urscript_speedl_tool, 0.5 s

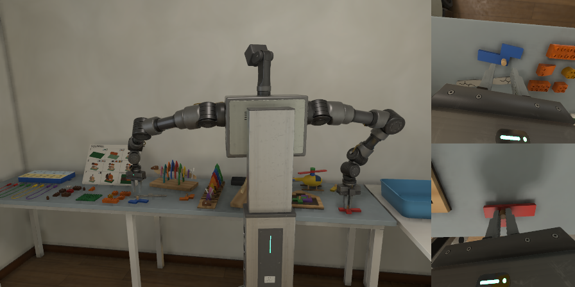R 703 678 1469, 0 100 0, 100 0 3, 13. L -493 638 1668, 0 100 0, -95 0 32, 33. Base. Camera 1450, 0 21 98, 100 2 0

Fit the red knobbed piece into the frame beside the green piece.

speedl(in_tool([0.078, -0.012, -0.114, 0.00, 0.00, -0.30]), a=5) # right
rq_move(254) # right
speedl(in_tool([0.000, 0.000, 0.000, 0.00, 0.00, 0.00]), a=5) # left
rq_move(178) # left
set_base([0.000, 0.000, 0.000])
